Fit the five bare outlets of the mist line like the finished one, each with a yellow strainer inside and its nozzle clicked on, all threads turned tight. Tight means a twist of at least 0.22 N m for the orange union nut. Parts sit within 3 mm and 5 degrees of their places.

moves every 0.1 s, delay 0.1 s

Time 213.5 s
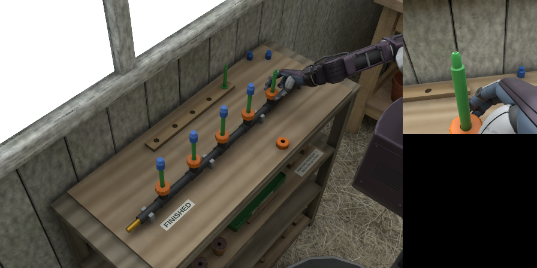C547 R559744519435571471459500591031t510518604i521560605m506563606r491536547l482535543e662706530

hold
Rt511528491i497484496m498483494
hold
Rt506515497i498492498m499491497
Rt499500500i500500499m501500500
Rt500498500i500502500m501502500
Rt500497500i500504500m500504500
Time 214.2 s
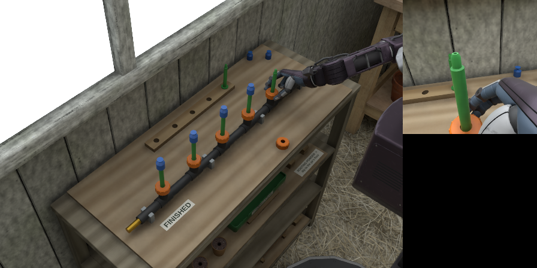C547 R560744520435571472461500592034t509516604i521562605m507564606r491536547l482535543e662706530

Rt501494500i500506500m500507500r500500501l500500501
Rt502495500i499505500m499503500r500497503l500498504
Rt503497500m499501499r500498505l500499503
Rr500499503l501498505
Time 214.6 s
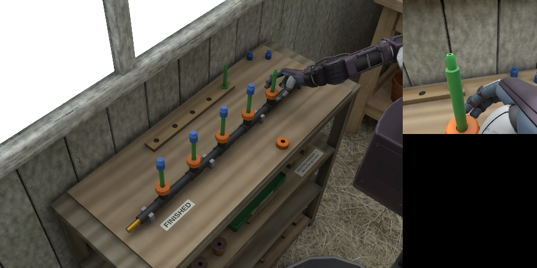C547 R560744520435571473462500592045t511510604i521567605m506569606r492534549l482534545e662706530

Rr500500502
Rt501501500r500500502l501499503
R506497501500501500500
R517492506r500500502l500500501
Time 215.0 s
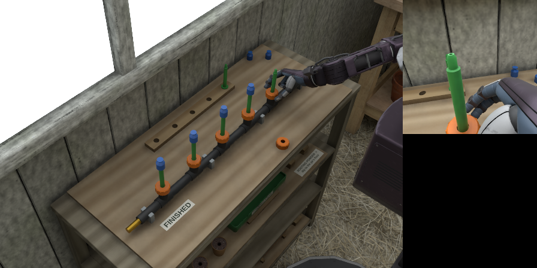C547 R560744520435571473462500592045t512511604i520568605m506568605r492534552l482532549e662706530

R525487514501505499500r500500502l500500501e526486493
R526485521501511498500e524484494
R519487527501517497500r500500502
R509492532501519496500
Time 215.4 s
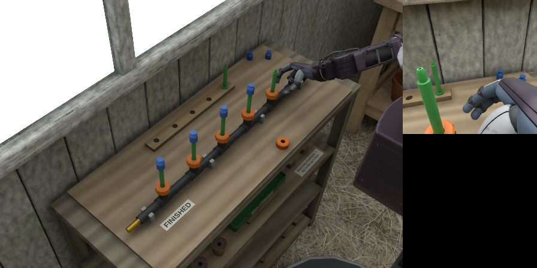C547 R569740527433572480471500596044t513511604i520568605m506568605r492534554l482532550e670701528

R501497536501519496500
R495501538501520496500
R492503537500520496500
R489505536500519496500
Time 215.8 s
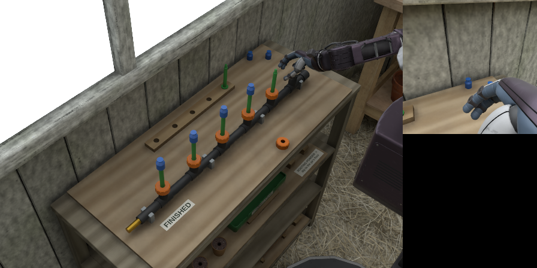C547 R570739542434576498497500600044t513511604i520568605m506568605r492534556l482532550e664702530

R487506535500519496500
R486507535500519496500
R485508534499520496500e463501505
R484510534499520496500e459496504
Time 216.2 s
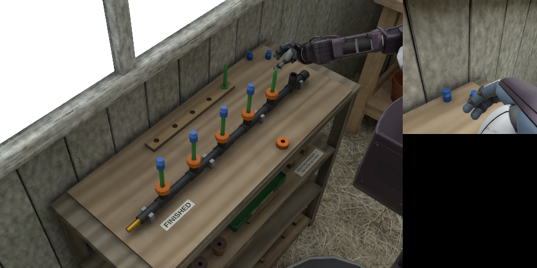C547 R565742557440579514523500597044t513511604i520568605m506568605r492534556l482532550e651703532

R483511532499519496500e457494502
R482511532499519496500e453490500
R481512532499519496500e450490496
R481514532499519496500e448492492
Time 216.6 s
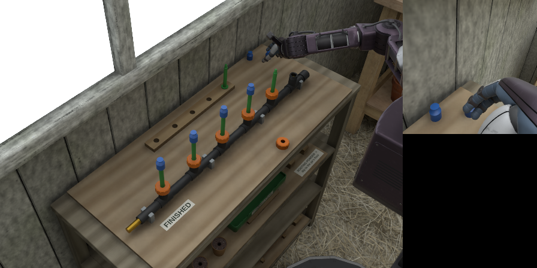C547 R558747570450583526548501588044t513511604i520568605m506568605r492534556l482532550e633700532

R482515527499517497500e450497489
R484516521499512498500e459504488
R489512514500507499500
R495506506500503500500
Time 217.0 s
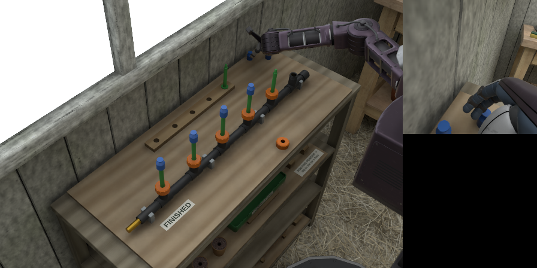C547 R552753581459585534564500577044t513511604i520568605m506568605r492534556l482532550e616700528

R499502501
hold
hold
R497506501t500505500i500495500m500495500
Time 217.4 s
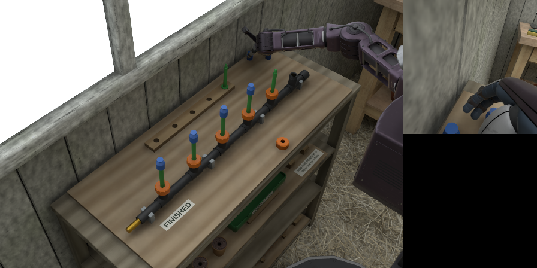C547 R551754582460585534565500576044t513511604i520568605m506568605r492534556l482532550e615701527

R494513504
R493516505i500495500
R494513505501500500500t500504500i500494500m500495500
R497507502i500494500
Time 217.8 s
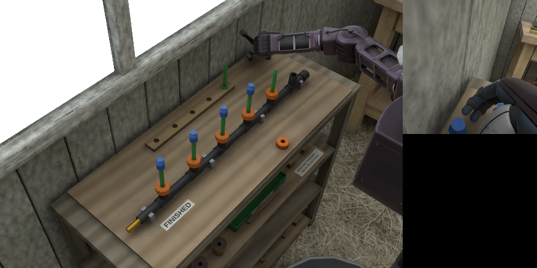C547 R549759584460585534565500576035t513516604i520563606m506563605r492534556l482532550e611705525

R499503500t500503500i500494499m500495500
Rt500503500i500494499m500495500
Rt500503500i500495500m500495500
Rt500503500m500495500
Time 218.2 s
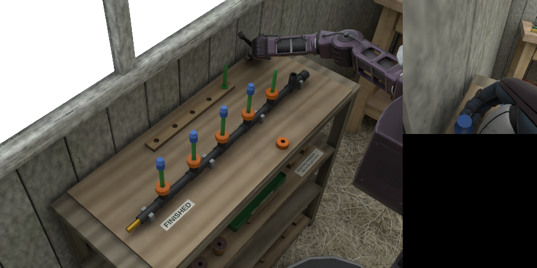C547 R548760585460585535565500576025t513519604i520555605m505557605r492534556l482532550e610706525

Rt500503500i500496500m500495500
Rt500504500i500495500m500495500
Ri499495500m500495500
Rt500499500i499500500m500495500
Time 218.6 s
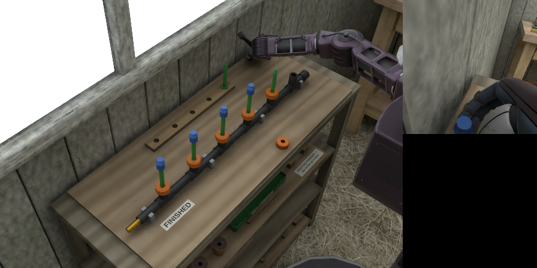C547 R548760585460585535565500576018t513521604i521551606m506552605r492534556l482532550e610706525

R501499498t500503499i499498499m500499499
R507497493t500509498i499496498m500499498r500500499l500501499
R514496488t501514497i499494498m499497498r500500497l501500498
R521496484t501514497i499494498m499496498
